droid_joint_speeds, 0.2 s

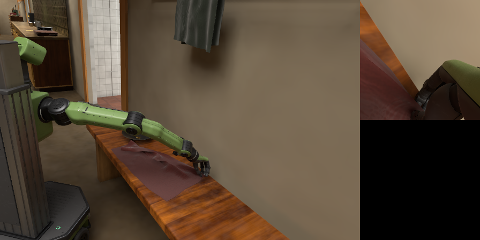R joints -60 93 41 18 108, 270 -832 16, -9 -27 -96, 87 -49 5, 0, tips 17 40 122, 21 54 125, 4 54 124, -13 51 123. Torso joints 264. Camera -913 -887 796, 92 15 -37, 19 -98 7

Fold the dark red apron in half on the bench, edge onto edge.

[-0.01, 0.00, -0.02, 0.04, 0.02, 1.00, 0.000, 0.000, 0.000, 0.000, 0.000, 0.000, 0.000, 0.000, 0.000, 0.000, 0.000, 0.000, 0.000]
